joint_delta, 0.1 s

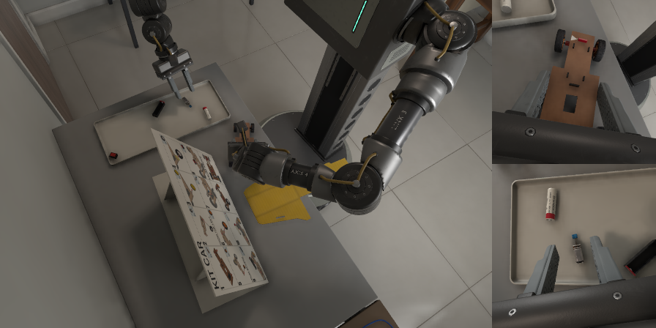R joints 70 51 -91 104 -52 5 -131, 474 -218 62, 0 54 -84, 100 1 0, 40. L joints 70 23 -97 88 -54 21 -152, 421 35 34, -40 -56 -72, -81 59 -1, 59. Torso joints 768. Base. Camera 801 436 1032, -31 -31 -90, -79 61 6

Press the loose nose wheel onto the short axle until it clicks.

R483489494478513499478487 L500500500500500499501498 B500500500
